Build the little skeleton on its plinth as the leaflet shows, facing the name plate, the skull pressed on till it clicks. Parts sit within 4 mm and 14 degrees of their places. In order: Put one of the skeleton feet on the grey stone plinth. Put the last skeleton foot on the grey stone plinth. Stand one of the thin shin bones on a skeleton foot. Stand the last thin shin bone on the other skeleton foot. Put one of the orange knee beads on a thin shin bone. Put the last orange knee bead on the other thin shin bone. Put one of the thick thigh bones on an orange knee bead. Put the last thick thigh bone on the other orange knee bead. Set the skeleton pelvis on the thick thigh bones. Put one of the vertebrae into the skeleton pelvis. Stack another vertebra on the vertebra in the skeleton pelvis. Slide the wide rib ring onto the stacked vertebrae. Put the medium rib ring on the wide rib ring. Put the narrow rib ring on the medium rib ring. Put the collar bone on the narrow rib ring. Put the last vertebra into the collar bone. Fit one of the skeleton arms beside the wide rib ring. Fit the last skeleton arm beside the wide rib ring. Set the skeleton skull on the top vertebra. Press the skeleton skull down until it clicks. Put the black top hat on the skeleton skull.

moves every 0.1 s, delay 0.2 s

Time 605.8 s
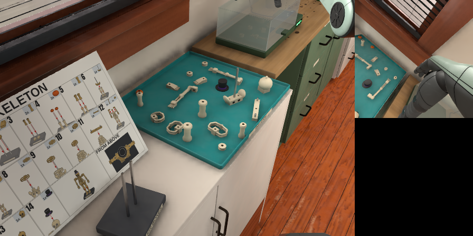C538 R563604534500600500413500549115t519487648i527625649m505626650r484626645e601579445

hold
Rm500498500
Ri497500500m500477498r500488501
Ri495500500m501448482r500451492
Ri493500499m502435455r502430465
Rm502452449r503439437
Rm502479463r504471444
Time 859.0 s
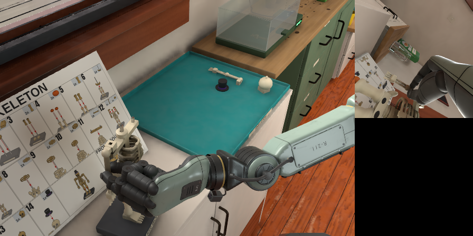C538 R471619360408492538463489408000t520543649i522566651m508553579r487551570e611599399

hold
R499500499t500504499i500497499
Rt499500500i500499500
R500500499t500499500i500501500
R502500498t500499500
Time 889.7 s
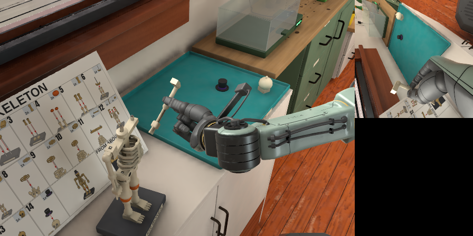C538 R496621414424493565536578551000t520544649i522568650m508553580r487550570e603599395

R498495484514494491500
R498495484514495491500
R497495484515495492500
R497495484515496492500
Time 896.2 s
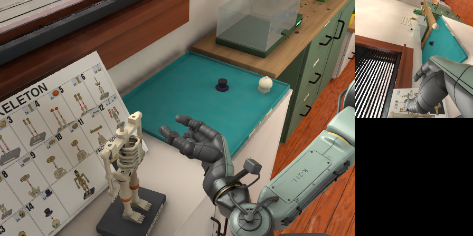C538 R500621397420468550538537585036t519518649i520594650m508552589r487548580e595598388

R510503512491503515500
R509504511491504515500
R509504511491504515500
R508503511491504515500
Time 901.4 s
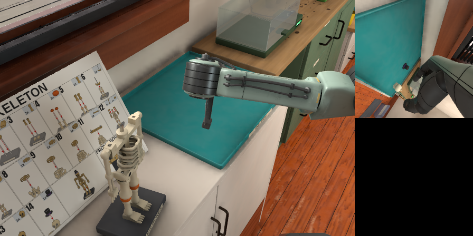C538 R538632453577547542444520580036t519518649i520594650m508552589r487548580e597598398

R507500513503513513500
R508501513503513513500
R508501512503513512500
R508501512503513512500
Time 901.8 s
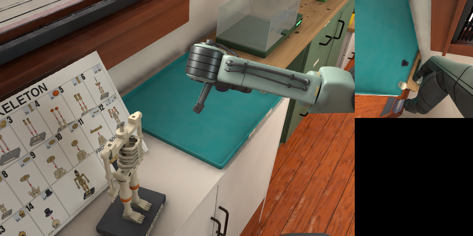C538 R541633458573562528459508591036t519518649i520594650m508552589r487548580e598598399

R508501512503513512500
R508501512504514511500
R508501512504514511500
R508501512504514511500
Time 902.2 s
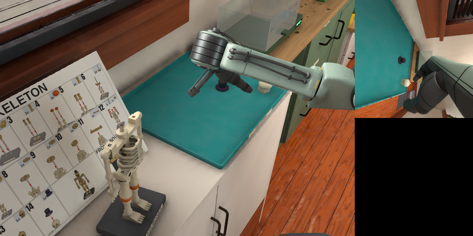C538 R544635462565574516478498598036t519518649i520594650m508552589r487548580e598598400

R509501512504514511500
R509502512504514511500
R509502512504514510500
R509502512505514510500
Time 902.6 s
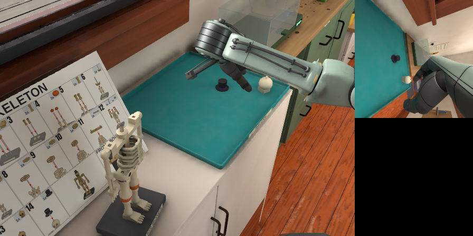C538 R548636468554584507502490600036t519518649i520594650m508552589r487548580e599598400

R509502512505514510500
R509502511505515510500
R509502511505515510500
R509502512505515509500
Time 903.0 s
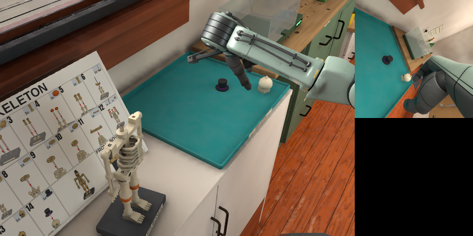C538 R551637473541591503525486596036t519518649i520594650m508552589r487548580e599598401

R509503512505515509500
R509503512505515509500
R509503512506515508500
R509503511506515508500
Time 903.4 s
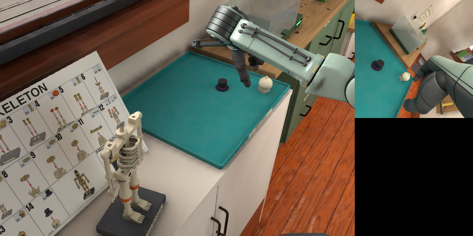C538 R554638478527596501549485586036t519518649i520594650m508552589r487548580e599598402

R509503511506515508500
R509503511506516507500
R509504511505516507500
R509504512505516508500
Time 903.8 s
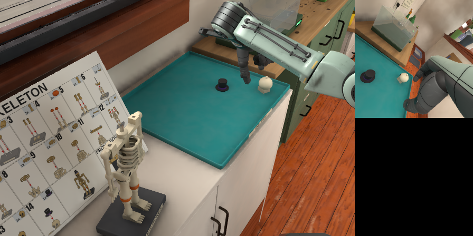C538 R558640483515599505570486570036t519518649i520594650m508552589r487548580e598598404

R509504512506516507500
R509504512506516506500
R509505511506516506500
R509505511506516506500
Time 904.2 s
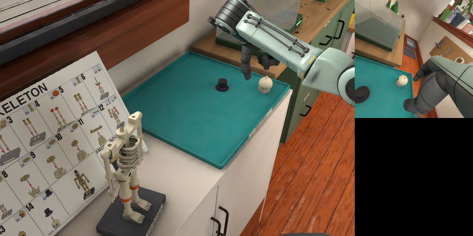C538 R561642489506599511587490549036t519518649i520594650m508552589r487548580e596598406

R508505512506516506500
R508506512506516505500
R508507510505516504500
R507506509504514504500
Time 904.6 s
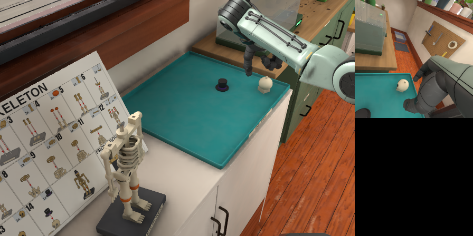C538 R565644495500598519597495525036t519518649i520594650m508552589r487548580e595597410

R505506507503512503500
R504506504502509501500
R502504502502505501500
R500502501501502500500
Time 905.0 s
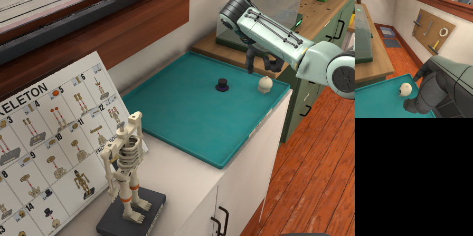C538 R568647498499597525600500504036t519518649i520594650m508552589r487548580e593596413

R500500500500501500500
hold
hold
R506503503
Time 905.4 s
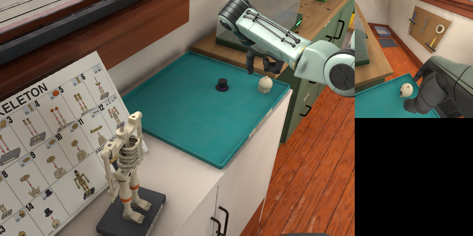C538 R568648499499597526600500501036t519518649i520594650m508552589r487548580e593596414

R512506506
R512513506
R509519504
R505522502
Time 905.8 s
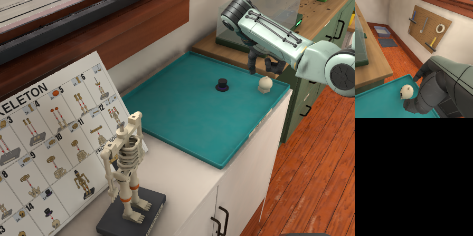C538 R571650501499597526600500501036t519518649i520594650m508552589r487548580e594596414

R502521501
R500516500
R500511500
R500506500
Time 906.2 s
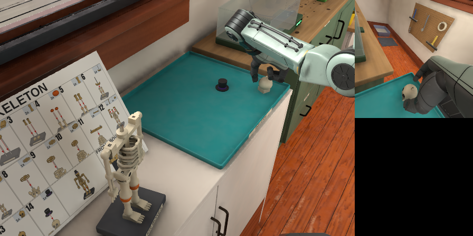C538 R573659502500597526600500501037t519518649i520594650m508552589r487548580e594596414

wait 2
Rt501503500i500498500
Rt501506500i500495500
Rt500506500
Rt500505500i500495500
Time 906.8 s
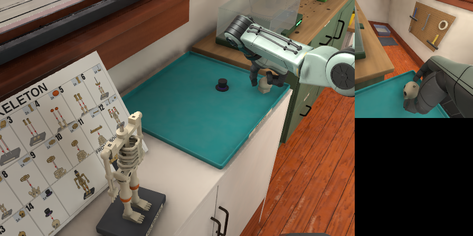C538 R573662502499597526600500501035t519519649i520594650m508552589r487548580e594596414

Rt500504500i500495500
Ri500495500
Rt500504500i500495500
Rt500502499i500497499r500500499
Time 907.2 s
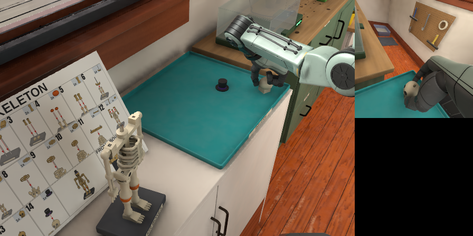C538 R573662502499597526600500501026t520525649i520587650m508552589r487548580e594596414

Rt500508499i501493499m500500497r500501497
Rt501513497i502488497m500500496r500500496
R500499500t501514498i502487498
R500495500t501514497i502486497m500500496r500500497
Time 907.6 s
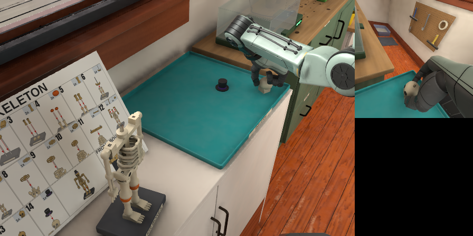C538 R573662502499597526600500501024t520526649i520586650m508553587r487549577e594596414

R500490500m500500496r500500497
R500485500t501514497m500500496r500500497
R500483500m500500496r500500497
R500485500m500500496r500501497
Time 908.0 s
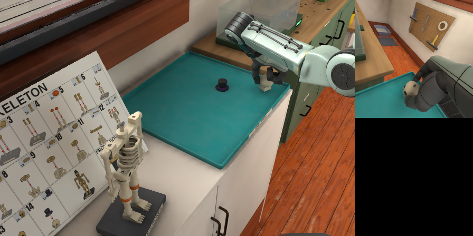C538 R573658501499597526600500501023t520527648i520586650m508553582r487548574e594597414

R500490500
R500495500m500500497r500501497
hold
Rm500501498r500501497
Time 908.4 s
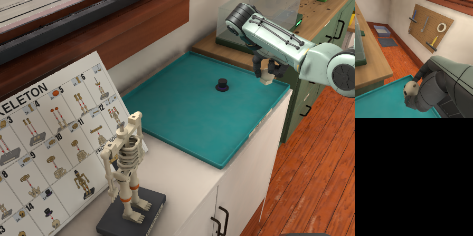C538 R573653501499597526600500501023t520527648i520586650m508553578r487550570e594597413

hold
R499499500500499500500
R499495498500498501500r500501499
R498491496500497503500
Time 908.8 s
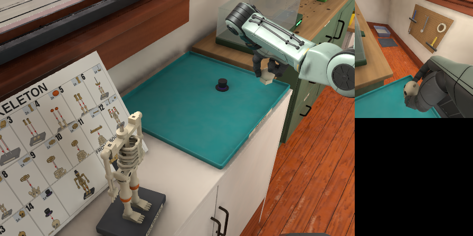C538 R573653502499597526600500502024t520527648i520586650m508554576r487550568e594597413

R494488492499494505500
R491486488498490507500
R488485485497487507500
R485484482497486507500
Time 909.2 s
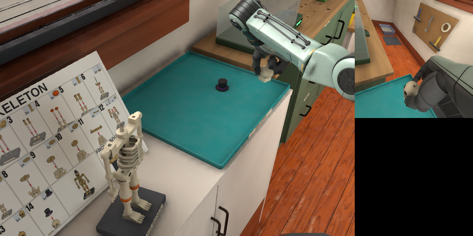C538 R570648498490597524599508511024t520527648i520586650m508554576r487551567e598598409

R484484481496485507500
R483485482496484506500
R483486482496483505500
R483487481496483505500
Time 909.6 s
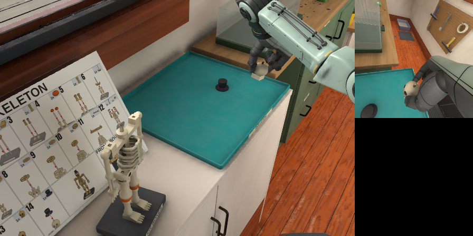C538 R563641490476596515593518533024t520527648i520586650m508554576r487551567e602598402

R483487481497483505500
R483487482497483505500
R483488483497483504500
R483488483497482503500
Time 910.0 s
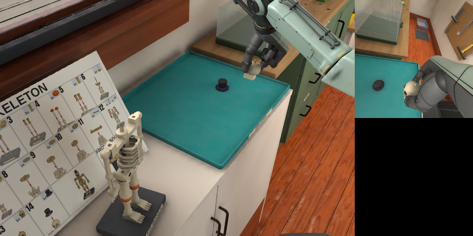C538 R555635481467594502580526555024t520527648i520586650m508554576r487551567e606599398

R483488482497482503500
R483489482497483504500
R483489483498483503500
R483489483498482503500
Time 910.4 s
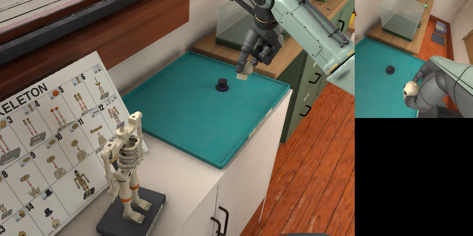C538 R547629472464593489561532573024t520527648i520586650m508554576r487551567e608599396

R483489483498482503500
R482489483499483503500
R482490483499483503500
R483490483499482502500
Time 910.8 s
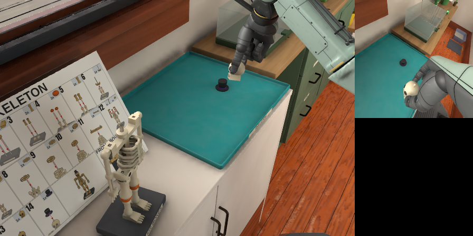C538 R539624464465591478538535586024t520527648i520586650m508554576r487551567e608599395

R483489483499482502500
R483489483500482503500
R483490484500482503500
R484491483500483502500
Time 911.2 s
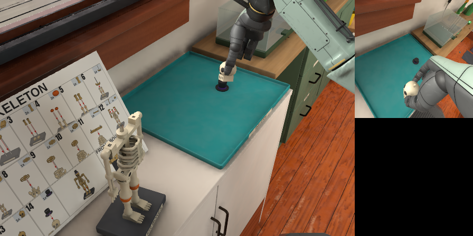C538 R532620456470590468512537592024t520527648i520586650m508554576r487551567e608599396

R483490483500483502500
R483490483500482503500
R484491484501483503500
R485492485501484503500
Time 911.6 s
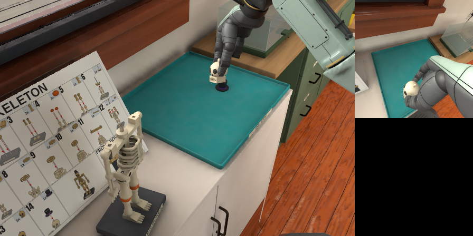C538 R525615447477589461485536592024t520527648i520586650m508554576r487551567e606599398

R487493488500487502500
R490494491500490501500t502514497
R492496492501492501500
R494497493500493502500
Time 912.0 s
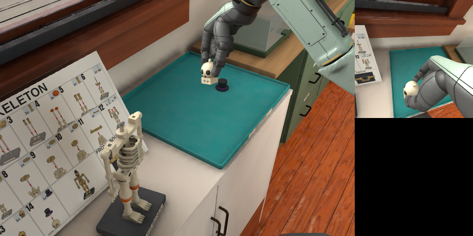C538 R519612442483589459466534588024t520527648i520586650m508554576r487551567e603599399

R497498496
hold
R500500500500500500500
hold
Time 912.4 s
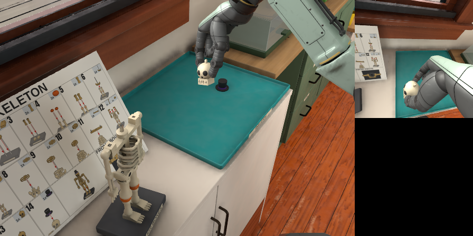C538 R518612440484589458460533585024t520527648i520586650m508554576r487551567e603599400

R499499500
R497498497500497500500
R494497494501493501500
R492496492501491502500
R490494490501490502500
R488493487501488502500
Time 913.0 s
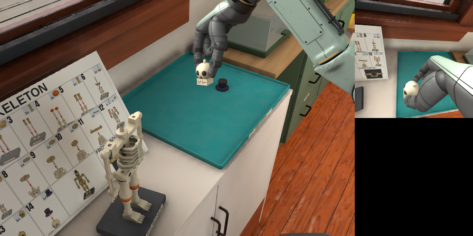C538 R516611438486590458453532583024t520527648i520586650m508554576r487551567e601598400

R486492485502485502500
R484492484502483502500
R483491483502483503500
R484491483502483503500
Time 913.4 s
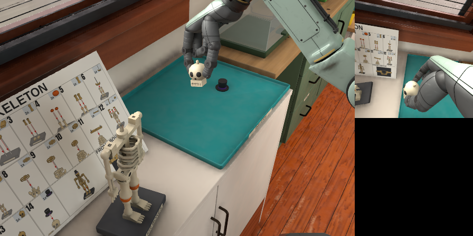C538 R510607432493590458437528572024t520527648i520586650m508554576r487551567e597598402

R484491483502483503500
R484492483502483504500
R484492483502483504500
R484491482502483503500
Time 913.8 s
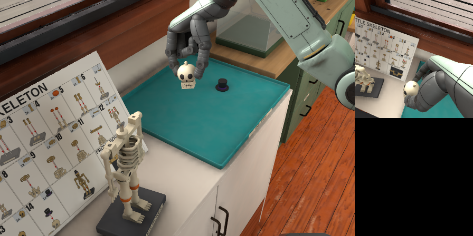C538 R503604424500592460419523553024t520527648i520586650m508554576r487551567e592597404

R484491483502483503500
R484492483502483504500
R484492482502483504500
R484492482501483504500
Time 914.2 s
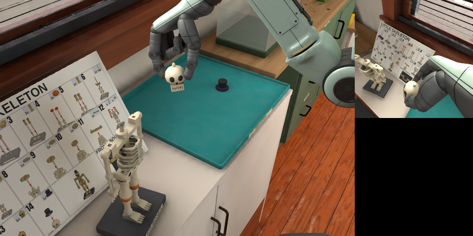C538 R496600417506593465406517530024t520527648i520586650m508554576r487551567e585596406

R483492482501483504500
R483492482502484504500
R484492482502484504500
R484492481501483504500
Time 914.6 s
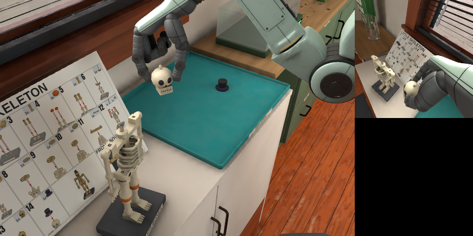C538 R489597409509595469401511505024t520527648i520586650m508554576r487551567e577594407

R483492482501483504500
R483492482501483504500
R483493481501483504500
R483493480501483504500
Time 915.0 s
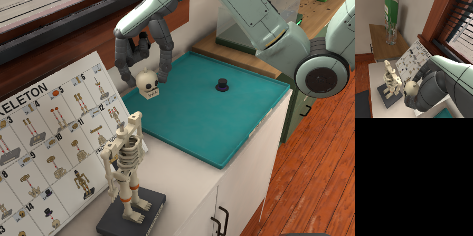C538 R482593401511596475402506479024t520527648i520586650m508554576r487551567e568591408

R483494481500483503500
R483495481500483503500
R483495481500484503500
R484497484499487502500
